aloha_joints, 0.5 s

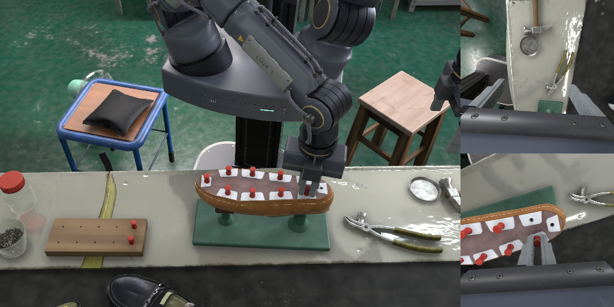R joints -39 67 12 69 -28 63 63, 429 186 167, 0 0 -100, 0 100 0, 11. L joints 23 -2 -15 116 -20 55 -107, 275 432 256, 0 0 -100, 98 19 0, 110. Torso joints 478. Base. Camera 1009 159 886, -66 -15 -74, -23 97 0
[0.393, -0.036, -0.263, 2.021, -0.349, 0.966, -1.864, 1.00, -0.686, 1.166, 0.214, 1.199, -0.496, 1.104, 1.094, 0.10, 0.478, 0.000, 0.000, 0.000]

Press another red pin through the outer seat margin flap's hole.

[0.392, -0.040, -0.261, 2.017, -0.348, 0.974, -1.864, 1.00, -0.685, 1.171, 0.210, 1.209, -0.496, 1.091, 1.095, 0.00, 0.477, 0.000, 0.000, 0.000]
